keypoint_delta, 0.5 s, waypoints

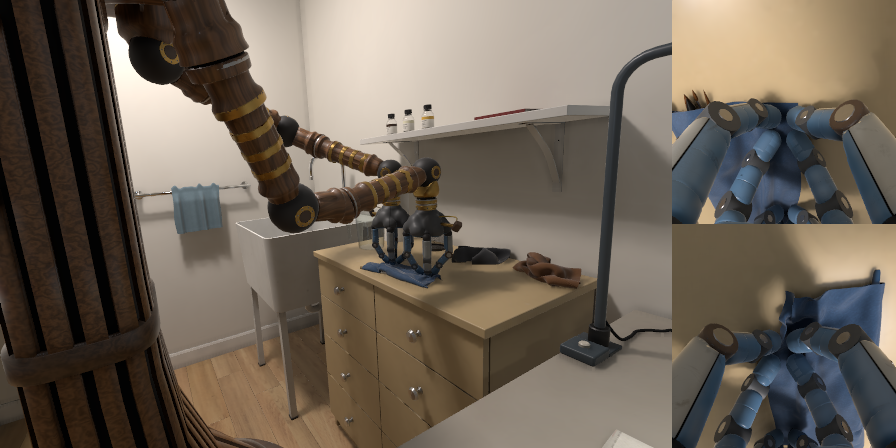R 246 329 949, 0 100 0, -96 0 26, 15, tips 0 -17 179, 18 0 178, 0 17 178, -18 0 178. L 167 329 1082, 0 100 0, 26 0 96, 16, tips 0 17 179, 18 0 179, 0 -18 179, -17 0 179. Base. Camera 494, -1 18 98, 100 7 0

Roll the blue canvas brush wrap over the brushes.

R504500503505501498496501501t500499501i500500500m499502501r500501501 L504501502501500505498500496t500500501i500500499m500500501r499499500 B500500500
